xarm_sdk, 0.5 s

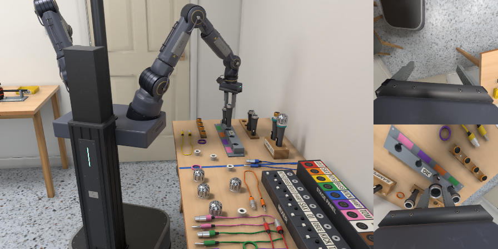R 307 -518 175, 0 0 -100, 44 90 0, 31. L 337 427 287, 0 0 -100, 0 100 0, 110. Base. Camera -1307 -731 734, 89 24 -38, 27 -96 0
right.set_servo_cartesian([307.5, -518.0, 175.4, -180.0, 0.1, 153.8])
right.set_gripper_position(240)
left.set_servo_cartesian([337.3, 427.1, 287.5, -180.0, -0.1, -180.0])
left.set_gripper_position(850)
base.move(0.0, 0.0, 0.0)

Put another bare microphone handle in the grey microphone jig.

right.set_servo_cartesian([307.7, -517.8, 136.0, -180.0, 0.0, 153.4])
right.set_gripper_position(154)
left.set_servo_cartesian([337.3, 427.1, 287.5, -179.9, -0.1, -180.0])
base.move(-0.1, -0.1, 0.0)
